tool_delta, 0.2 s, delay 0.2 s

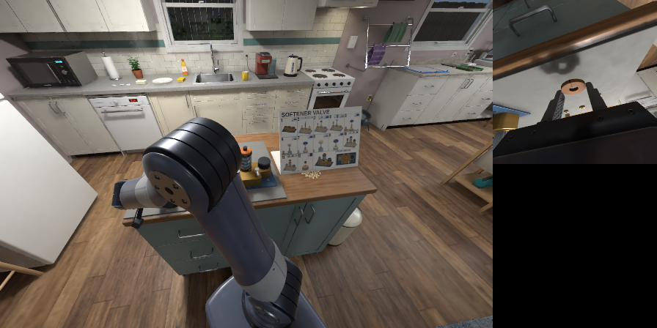R -327 532 397, -9 81 57, -99 -1 -14, 44. Base. Camera 1499, 0 67 74, 100 0 0

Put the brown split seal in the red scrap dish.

R467405454504501506490
